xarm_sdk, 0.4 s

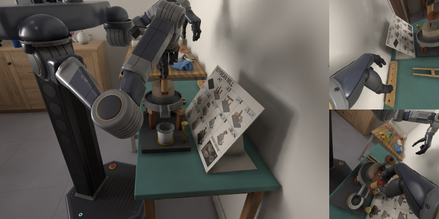R 359 5 1043, 4 4 -100, -34 94 2, 9, tips 15 35 124, 24 60 125, 6 59 125, -10 43 56, -22 42 51. L 380 448 1096, 0 0 -100, -81 59 0, 68, tips 15 -5 124, 24 -88 125, 6 -88 125, -10 -40 66, -22 -39 59. Base. Camera 544 -669 1301, -23 83 -51, 96 26 -1
right.set_servo_cartesian([359.2, 4.9, 1043.3, 178.6, 2.6, -160.1])
right.set_gripper_position(83)
right.move_thumb(14.6, 34.9, 123.6)
right.move_index(23.8, 59.6, 125.0)
right.move_middle(5.7, 59.0, 124.6)
right.move_ring(-9.9, 42.9, 55.9)
right.move_little(-22.0, 41.6, 50.8)
left.set_servo_cartesian([380.2, 448.4, 1096.0, -179.9, 0.1, -126.4])
left.set_gripper_position(598)
left.move_thumb(14.8, -5.3, 124.3)
left.move_index(24.1, -88.0, 125.5)
left.move_middle(6.2, -87.8, 125.3)
left.move_ring(-9.8, -40.1, 66.0)
left.move_little(-21.6, -39.4, 59.3)
base.move(0.0, 0.0, 0.0)

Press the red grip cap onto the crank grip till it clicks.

right.set_servo_cartesian([359.2, 5.5, 1040.8, 178.6, 2.6, -160.1])
right.set_gripper_position(0)
right.move_thumb(16.6, 56.9, 114.6)
right.move_index(21.8, 47.6, 120.5)
right.move_middle(5.7, 50.0, 120.1)
right.move_ring(-10.0, 43.1, 55.8)
right.move_little(-21.2, 40.8, 51.5)
left.set_servo_cartesian([380.0, 448.1, 1096.3, -179.9, 0.1, -126.4])
left.move_thumb(14.6, -5.5, 124.3)
left.move_index(24.0, -88.2, 125.4)
left.move_middle(6.1, -88.2, 125.3)
left.move_ring(-9.9, -40.0, 66.1)
left.move_little(-21.5, -39.4, 59.4)
base.move(0.0, -0.1, 0.0)
